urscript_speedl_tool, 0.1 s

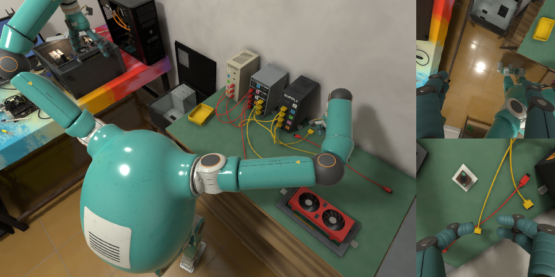R 456 809 611, 12 99 1, -6 0 100, 34, tips 0 -26 130, 12 25 131, -12 25 131. L -483 502 853, 0 100 0, 91 0 -41, 126, tips 0 75 145, 12 -74 147, -12 -74 147. Base. Camera 1722, -3 79 62, 100 4 0

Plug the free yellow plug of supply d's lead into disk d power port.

speedl(in_tool([-0.181, -0.041, 0.135, 0.03, -0.01, 0.35]), a=5) # right
rq_move(185) # right
set_thumb([0.000, 0.000, 0.000]) # right
set_index([0.000, 0.000, 0.000]) # right
set_middle([0.000, 0.000, 0.000]) # right
speedl(in_tool([0.000, 0.000, 0.000, 0.00, 0.00, 0.00]), a=5) # left
rq_move(0) # left
set_thumb([0.000, 0.000, 0.000]) # left
set_index([0.000, 0.000, 0.000]) # left
set_middle([0.000, 0.000, 0.000]) # left
set_base([0.000, 0.000, 0.00])
